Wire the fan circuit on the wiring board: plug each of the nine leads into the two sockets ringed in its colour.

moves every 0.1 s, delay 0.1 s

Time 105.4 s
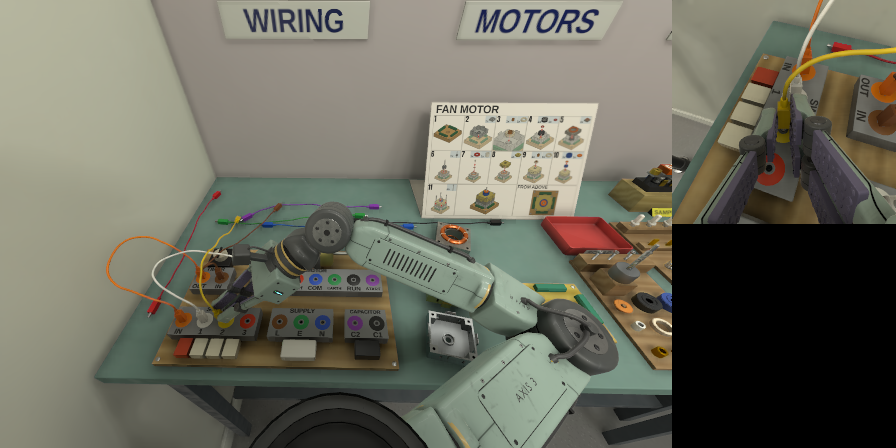C543 R452610310425562477470499595010e579596291

hold
hold
R502501500501500494500
R503500501503500489500e499467512
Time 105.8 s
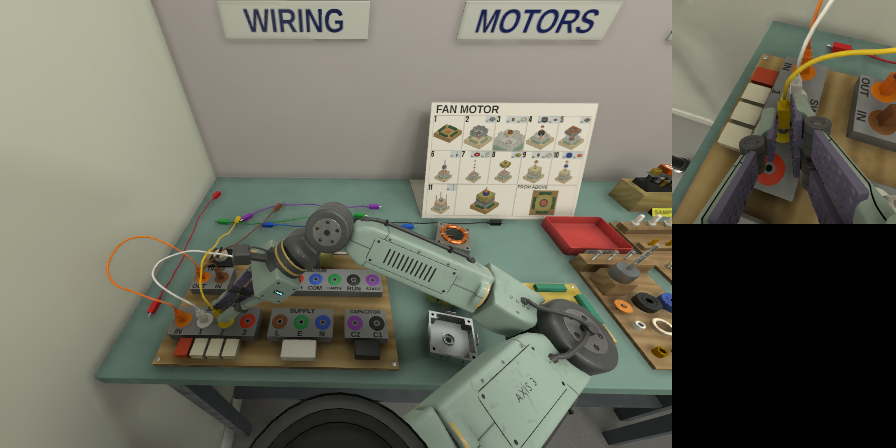C543 R452610310425562477470499595010e579596291

R503500501504500487500
R503501501504500488500
R503505501
R502509501501500497500
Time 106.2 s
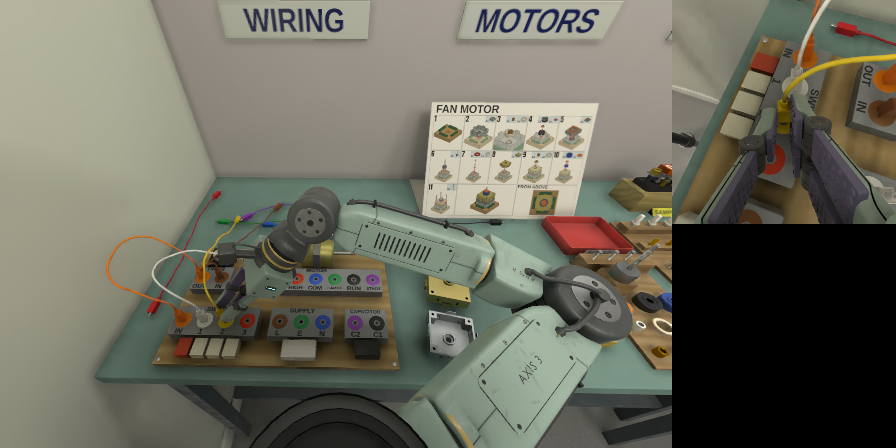C543 R453610310436574480470499595010e577583296

R501511501
R500511500
R500508500
hold
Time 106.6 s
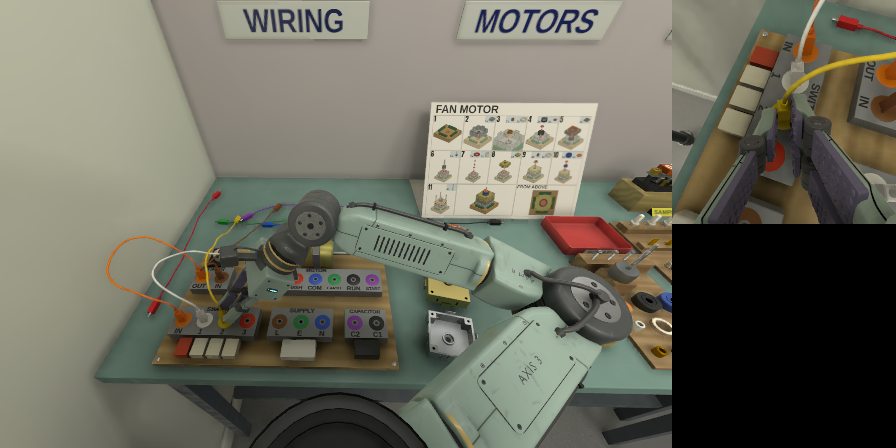C543 R454611310436574480470499595010e577584296

hold
R500502500
R500498500
R500497500
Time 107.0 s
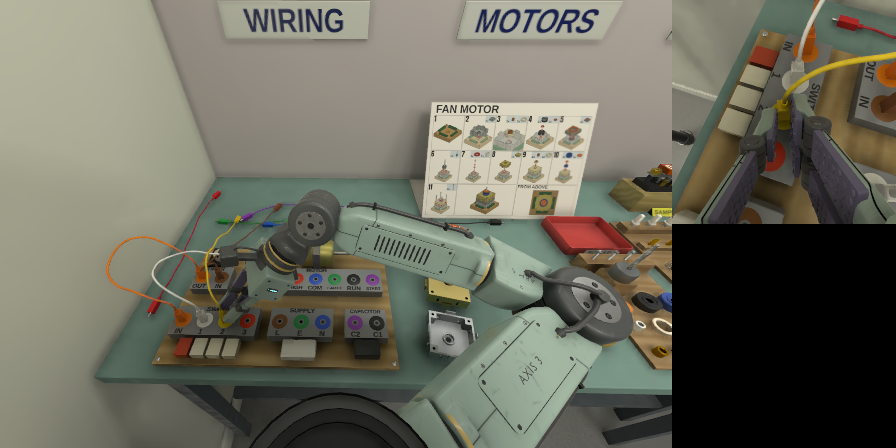C543 R454611310436575480470499595010e578584295

R500497500
R500497500500500500500
hold
hold
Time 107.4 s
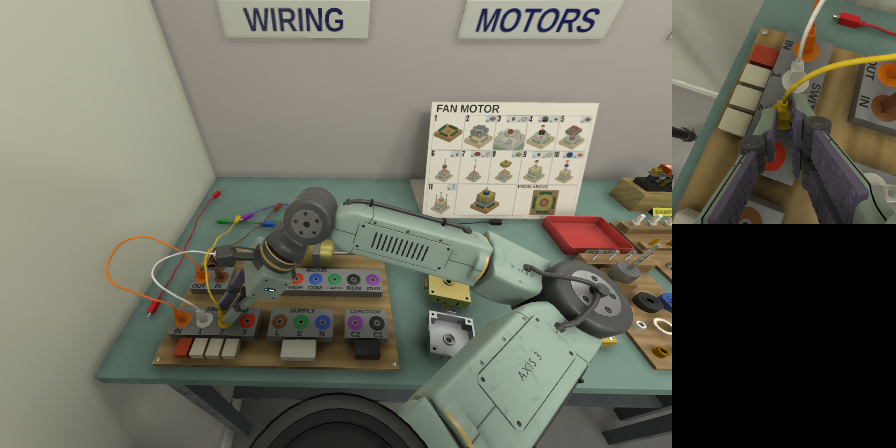C544 R454611310438576481470500595010e577582296

R500499500
R500500500500500501510
R500500500500500501509
hold
hold
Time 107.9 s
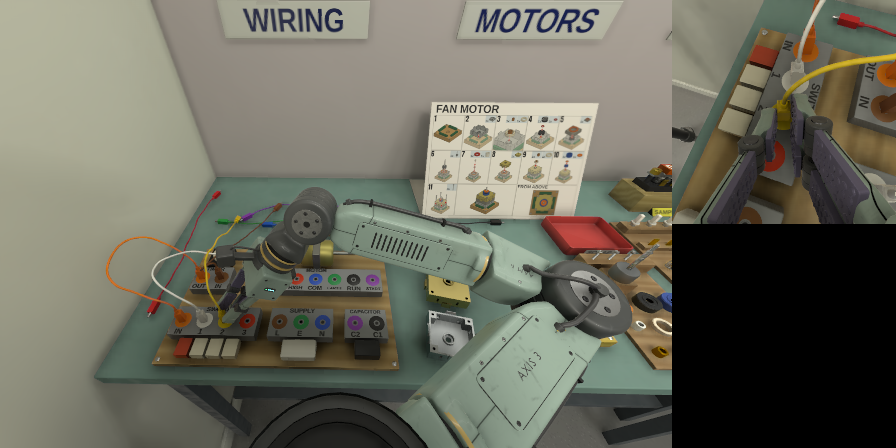C544 R454611310437576481470499595014e577582296

R502499500
R508490502
R514477505500499499500
R519461510502495496500
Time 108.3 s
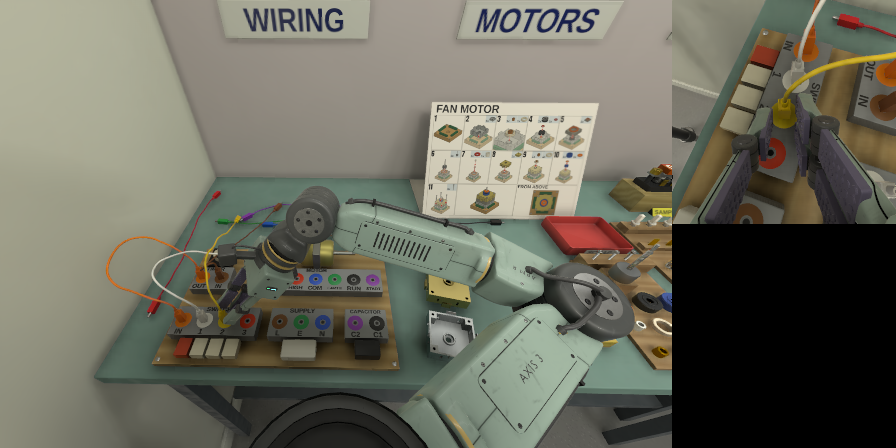C544 R455609310437575481470500595019e578582295

R520450514504490493500e492467510
R512442517507485491500e480456523
R501441519509482490500e469452532
R490448528510481490500e457452538
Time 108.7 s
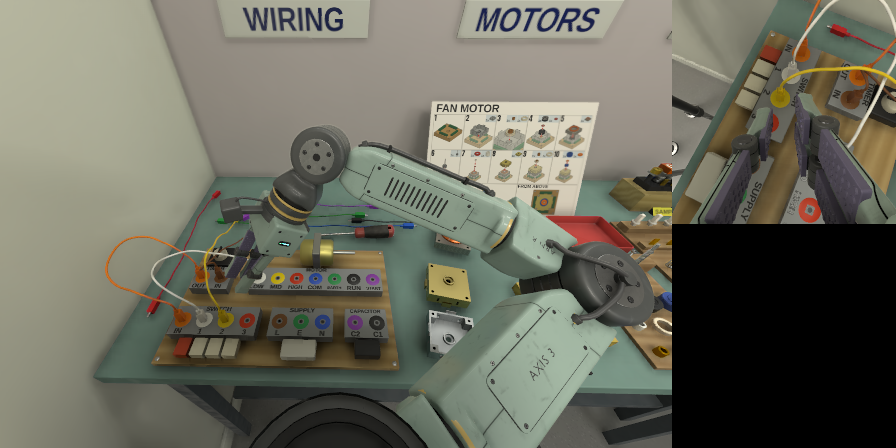C544 R462590316447582478458497591019e575570299

R483458540511480490500e450458539
R478473550512480491500e447468537
R475485557514480492500e445476534
R474495559515480494500e448485529
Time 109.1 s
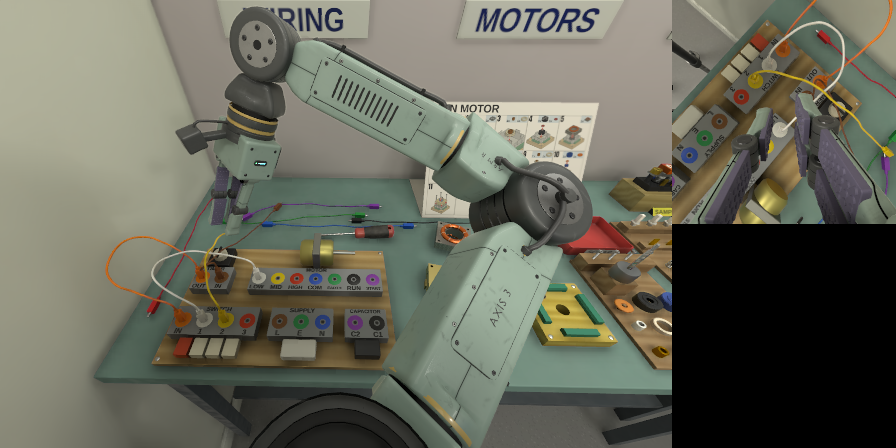C544 R457572331464591479434491574019e555553314

R474499560516479495500e450491525
R474502560516479497500e454495521
R474507560517479498500e458500518
R476520556518478499500e469509515
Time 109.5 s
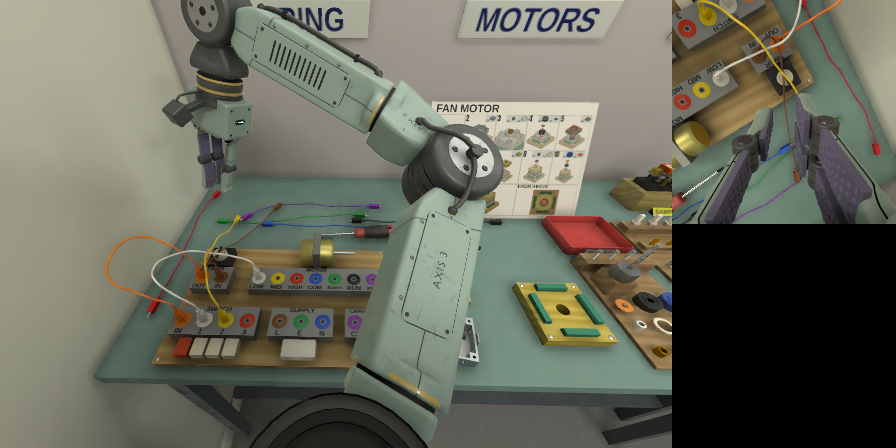C544 R446570356476596489414484549019e534548325

R479536550518477501500e481519513
R485550538517477502500e498529510
R490558527517478504500e513536506
R493557519516479505500e519538503
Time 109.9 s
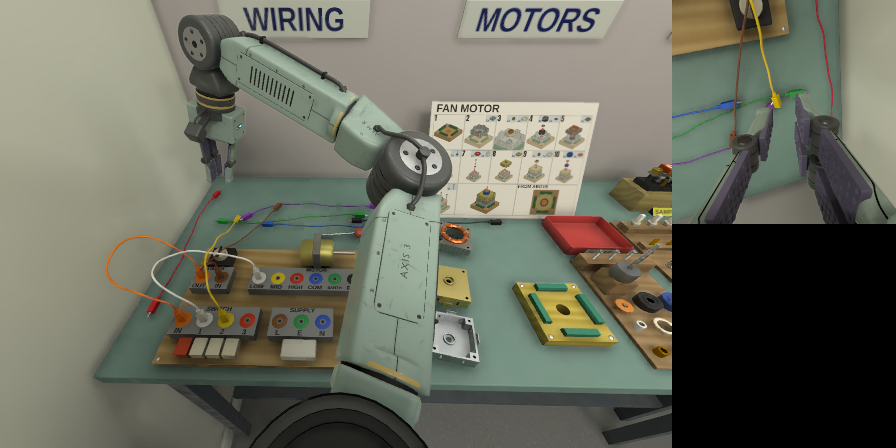C544 R438583375476597504404476514019e526555331

R494553514513481505500e518538501
R495543511509486504500
R497530508505493503500
R499515504503497501500
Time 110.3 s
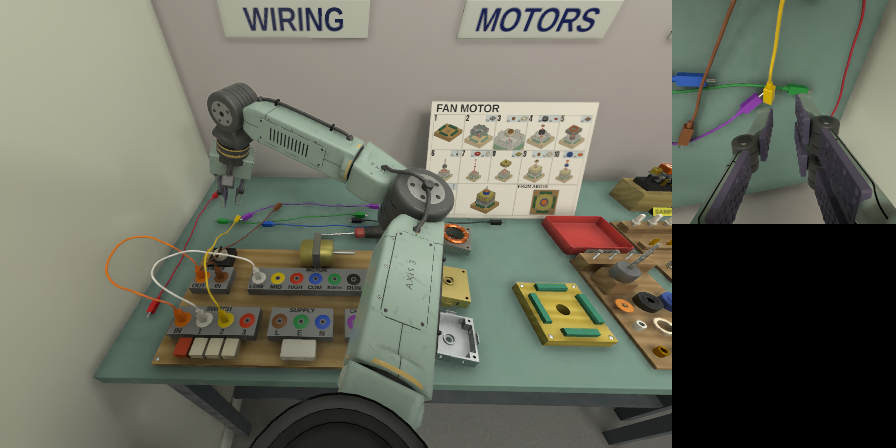C544 R435605382467594513406469484019e532570332

R500506501
hold
hold
R501505513502504503500
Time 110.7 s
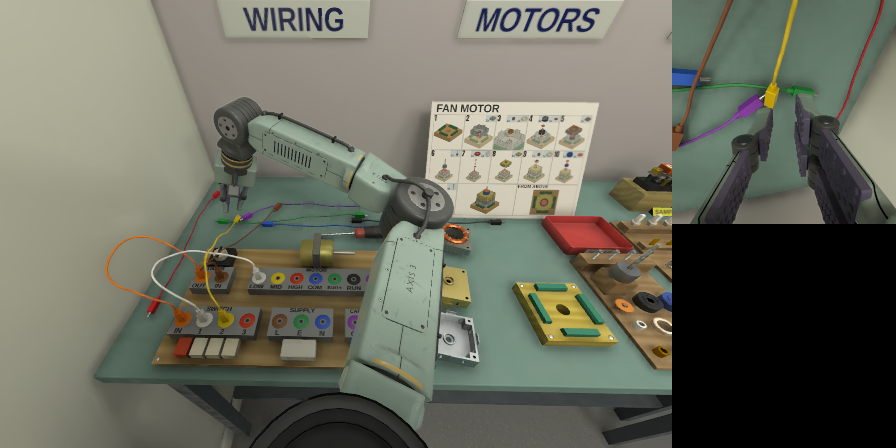C544 R434609383466593515407469480019e532573332

R502511525503507505500
R503515526503507505500e504511499
R502514520503505505500
R498515510
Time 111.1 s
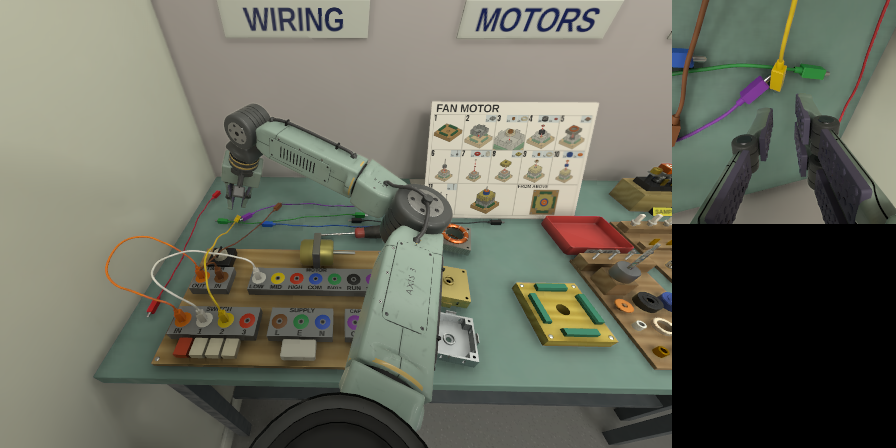C544 R435613391462590520407465486019e533577331

R495517504501501501500
R494512500
R498505498
R501501493
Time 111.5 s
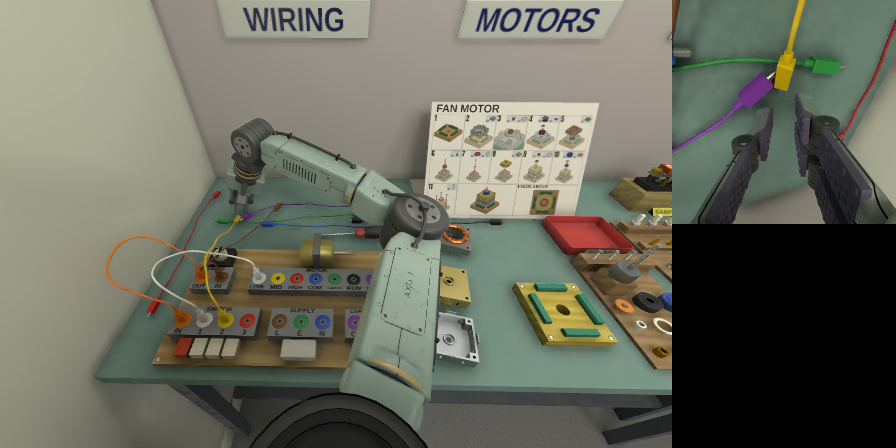C544 R434619393461589523408462488019e533581332

R502501488
R501500484
R502500484e510497496
R502500484
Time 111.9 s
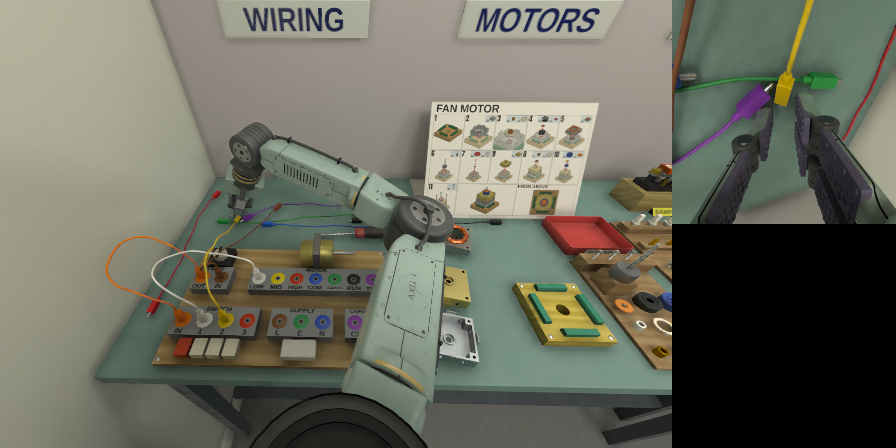C544 R434619389461589523408462488019e535581331

R502500485
R501501490
R500502497
R496502500
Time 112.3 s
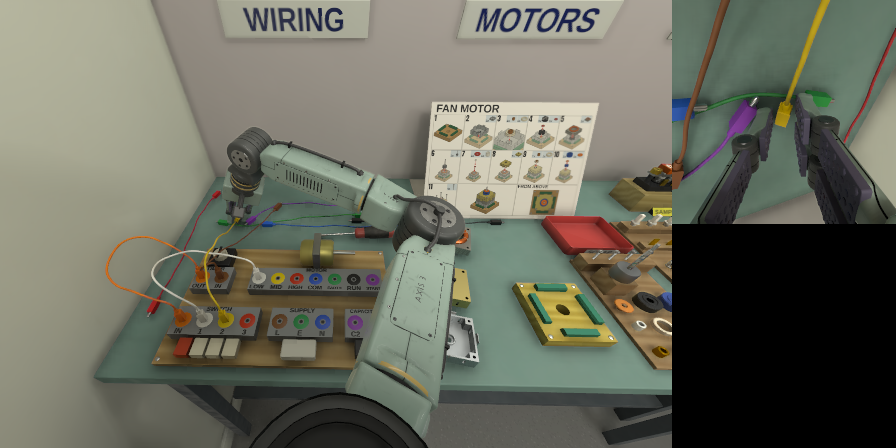C544 R435619383461589523408462488019e539581329

R494500500
R495499499
hold
R500500500
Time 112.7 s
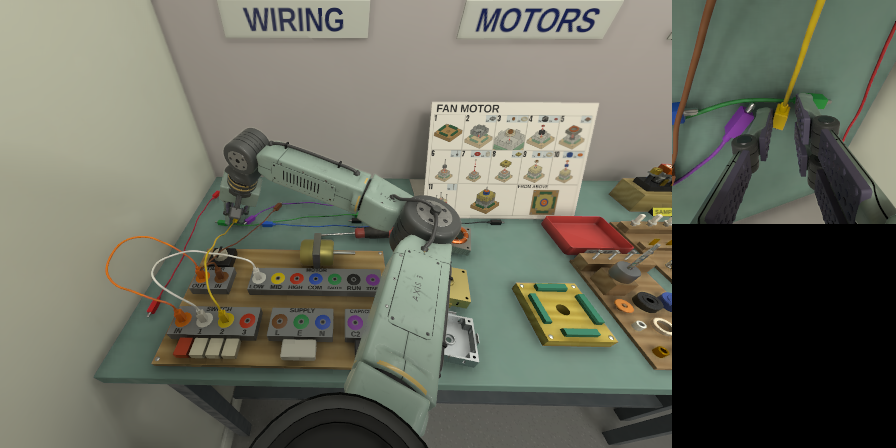C544 R433619383461589523408462488019e537581330

R500500500500500500481
hold
hold
hold
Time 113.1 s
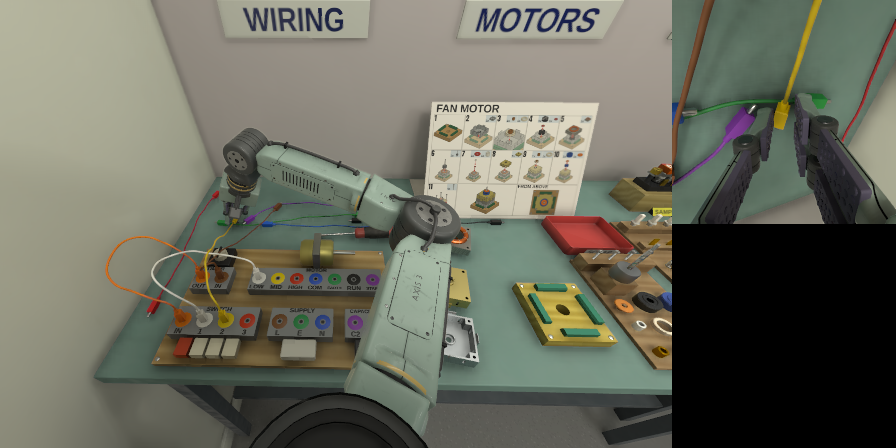C544 R433619383461589523408462488015e537581330

hold
hold
hold
hold
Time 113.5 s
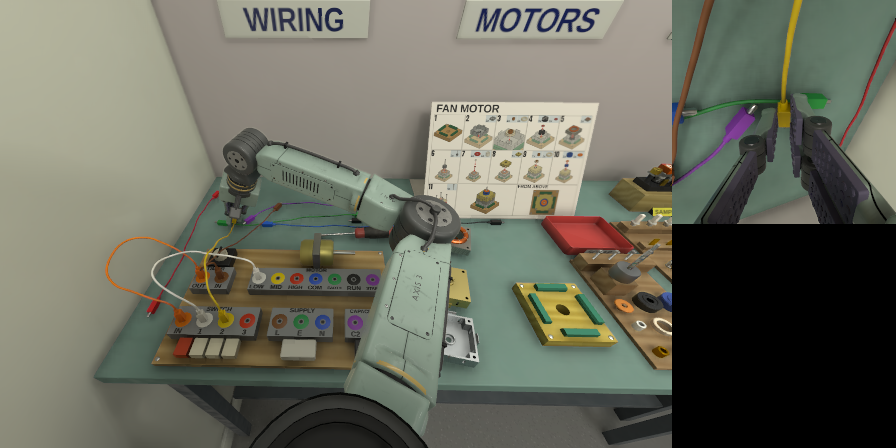C544 R433619383461589523408462488010e537581330

R501488499499500500500
R502475499497500499500
R503463500488501496500e481474507
R503458500478502493500e466467510
